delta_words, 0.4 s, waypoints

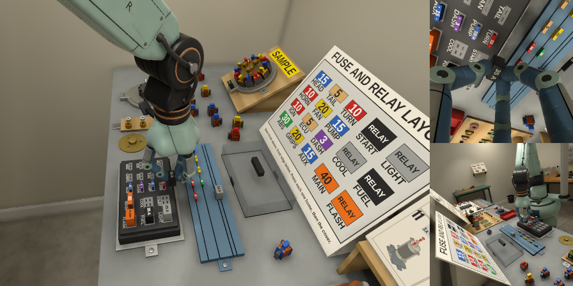R -42 427 378, 3 100 1, 97 -3 22, 7, tips 0 -20 146, 5 5 143, -4 5 143. Base. Camera 520, 6 66 75, 100 -9 0

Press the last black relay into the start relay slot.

R left 11 down 16 near 23 tipaway 0 open 35t500538473i465479461m535477459 B500500500
